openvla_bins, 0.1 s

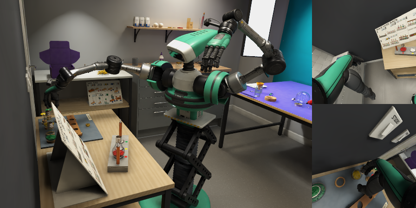R -578 15 1394, -5 94 33, -91 -18 38, 37, tips 15 21 124, 23 73 126, 6 73 126, -10 40 66, -22 39 59. L 222 -151 1010, -6 95 32, 63 -21 74, 96, tips 15 12 123, 21 -106 124, 4 -106 125, -13 -107 122, -28 -104 102. Base. Camera 656, 5 -95 -32

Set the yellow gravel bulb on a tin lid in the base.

118 126 135 128 134 130 101 128 128 128 128 128 128 128 128 128 128 128 128 128 128 128 128 128 128 128 128 128 255 128 128 128 128 128 128 128 128 128 128 128 128 128 128 128 128 128 128
